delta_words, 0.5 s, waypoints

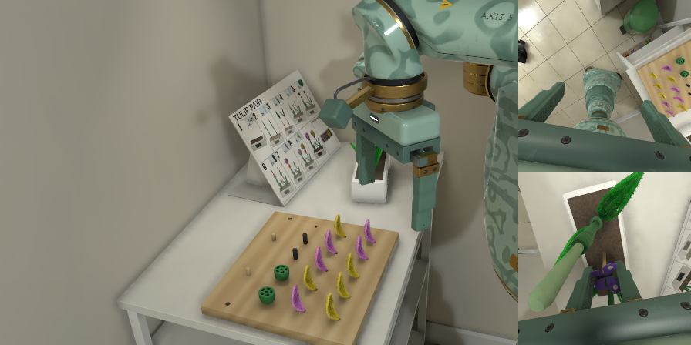R 256 667 1407, 1 100 0, -97 1 25, 31. L 127 346 563, 0 100 0, -34 0 94, 110. Base. Camera 817, -5 47 88, 100 10 0

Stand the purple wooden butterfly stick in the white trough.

R down 4 tipaway 0 open 19 L right 0 tipaway 0 B500500501
